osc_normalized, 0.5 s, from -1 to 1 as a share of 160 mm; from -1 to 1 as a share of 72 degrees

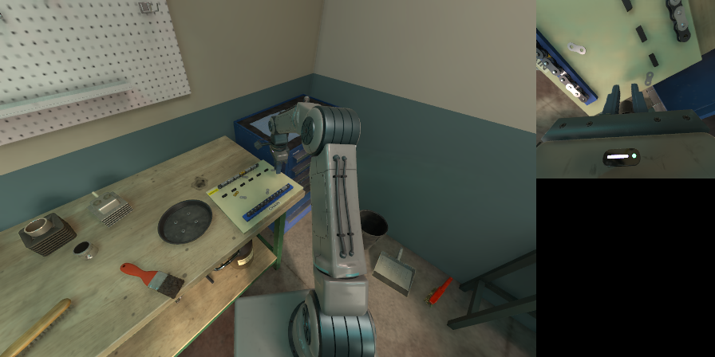R 655 25 62, 0 1 -100, 99 17 0, 19. Base. Camera 5 141 642, 71 -8 -70, -11 -99 0

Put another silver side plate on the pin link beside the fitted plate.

[0.245, 0.046, -0.056, -0.002, 0.001, -0.147, 0.65, 0.000, 0.000, 0.000]
